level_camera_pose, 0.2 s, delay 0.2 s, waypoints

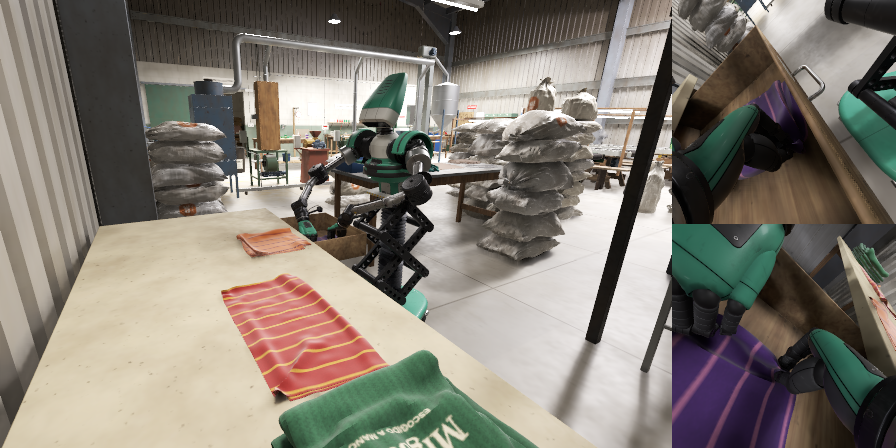R -109 568 1453, 0 100 -3, 48 -3 -88, 0, tips 15 36 125, 22 51 126, 5 50 127, -13 47 121, -27 49 109. L 21 570 1523, -2 100 2, 49 2 -87, 0, tips 13 -36 124, 21 -49 125, 2 -50 125, -12 -48 122, -27 -49 109. Base. Camera 1268, 0 29 96, 100 -1 0
R473642613500600497548497412000t500500500i500500500m500500500r500500500l500500500 L505643631498600502549502413000t500500500i500500500m500500500r500500500l500500500 B500500500

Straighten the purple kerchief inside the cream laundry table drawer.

R472638614501600497548497413000t506540479i496476488m500485492 L504639632499600502550502413000t507460479i497522489m503510495r500501500
